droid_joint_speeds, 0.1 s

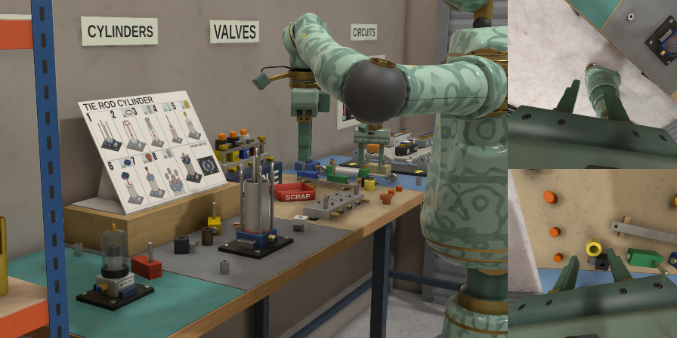R joints 46 86 -62 63 122 -83 -90, 326 -691 83, 0 1 -100, 100 -2 0, 49. L joints 94 62 -73 126 146 -129 118, 366 263 285, 0 -1 -100, 12 -99 1, 44. Torso joints 386. Base. Camera 134 1518 506, 25 -95 -20, -97 -26 0

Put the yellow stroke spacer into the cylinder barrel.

[-0.05, -0.09, -0.02, -0.12, -0.05, 0.11, -0.04, 0.55, 0.00, -0.01, 0.00, 0.00, 0.00, 0.00, 0.01, 0.60, 0.000, 0.000, 0.000, 0.00]
